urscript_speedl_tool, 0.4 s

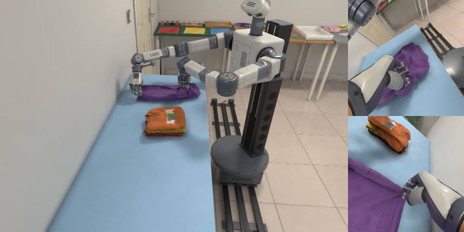R -214 772 1436, 7 100 -3, -7 -3 -100, 0, tips 16 44 122, 21 57 126, 4 55 124, -12 51 121, -27 53 109. L 92 732 1446, 11 99 -6, 7 -7 -100, 0, tips 15 -42 122, 21 -58 125, 4 -55 124, -13 -53 121, -28 -55 109. Base. Camera 816, 0 55 84, 100 -1 0

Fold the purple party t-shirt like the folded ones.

speedl(in_tool([-0.012, -0.055, 0.003, -0.18, 0.00, -0.08]), a=5) # right
rq_move(255) # right
set_thumb([0.000, 0.000, 0.000]) # right
set_index([0.000, 0.000, 0.000]) # right
set_middle([0.000, 0.000, 0.000]) # right
set_ring([0.000, 0.000, 0.000]) # right
set_little([0.000, 0.000, 0.000]) # right
speedl(in_tool([-0.001, -0.118, 0.004, -0.33, -0.02, -0.04]), a=5) # left
rq_move(255) # left
set_thumb([0.000, 0.000, 0.000]) # left
set_index([0.000, 0.000, 0.000]) # left
set_middle([0.000, 0.000, 0.000]) # left
set_ring([0.000, 0.000, 0.000]) # left
set_little([0.000, 0.000, 0.000]) # left
set_base([0.000, 0.000, 0.000])
